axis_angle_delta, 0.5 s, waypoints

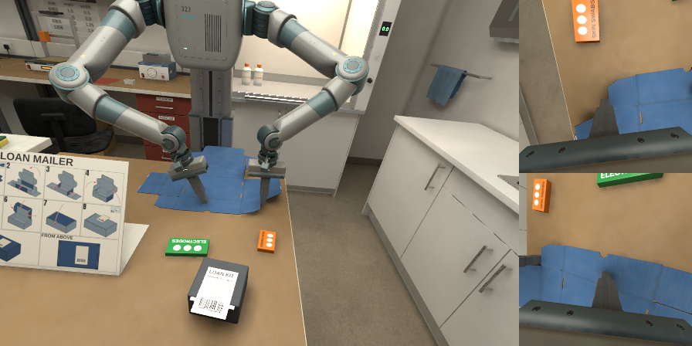R 481 61 796, 1 38 -93, -1 -93 -38, 0. L 482 281 810, 0 1 -100, -1 -100 -1, 0. Base. Camera 1228 205 1388, -85 6 -52, 1 100 9

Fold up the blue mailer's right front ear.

right position: -0.1 0.0 -0.8; rotation: -0.36 0.53 -0.77 0.3
left position: 0.0 -3.3 4.0; rotation: -1.00 0.03 -0.05 0.8; gripper: 0.0
base: 0.0 0.0 0.0
